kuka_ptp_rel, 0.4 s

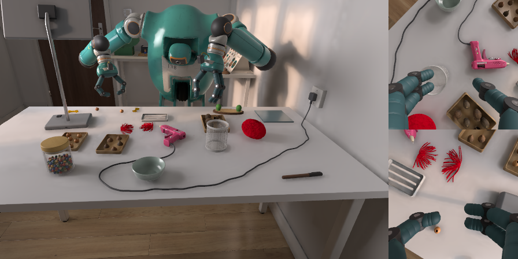R joints 6 56 12 142 64 -91 95, 339 -298 111, 32 23 -92, 58 -81 0, 33, tips 0 -27 130, 12 23 131, -12 23 131. L joints 75 41 -34 98 -116 99 -78, 557 104 192, 23 -20 -95, -70 -71 -2, 61, tips 0 40 146, 12 -38 147, -12 -39 147. Torso joints 442. Base. Camera 1375 54 452, -90 2 -43, 0 100 3

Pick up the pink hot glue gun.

R: PTP_REL {A1 -10.18, A2 1.88, A3 6.96, A4 -2.36, A5 1.32, A6 -2.53, A7 -1.97}
R: GRIP(30.6)
L: PTP_REL {A1 13.33, A2 -15.81, A3 -8.82, A4 -28.22, A5 -3.26, A6 -0.32, A7 2.21}
L: GRIP(61.3)
